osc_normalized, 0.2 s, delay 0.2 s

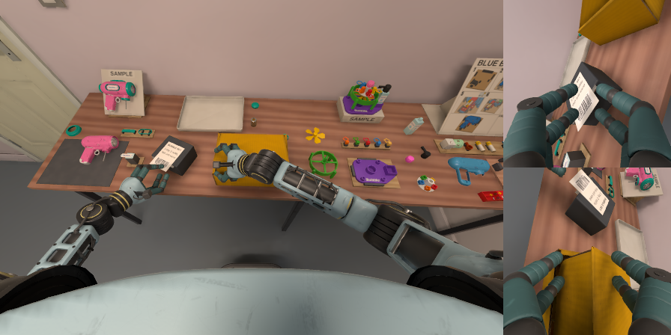R 472 100 135, 46 60 -65, 82 -1 57, 59, tips 18 -38 131, 19 38 131, -19 42 131, -19 -39 131. L 449 317 107, 84 -41 -36, -49 -27 -83, 22, tips 19 19 131, 19 -19 131, -19 -19 131, -19 19 131. Base. Head 0 60. Camera 119 2 710, 50 0 -87, 0 -100 0

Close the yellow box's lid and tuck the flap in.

[-0.013, 0.000, 0.005, 0.012, 0.191, 0.000, -0.07, 0.000, 0.000, 0.000, 0.000, 0.000, 0.000, 0.000, -0.013, -0.001, 0.000, 0.000, 0.000, 0.003, 0.087, -0.028, 0.204, -0.045, -0.107, 0.61, 0.000, 0.000, 0.000, 0.000, 0.000, 0.000, 0.000, 0.000, 0.000, 0.000, 0.000, 0.000, 0.000, 0.000, 0.000, 0.000, 0.000]
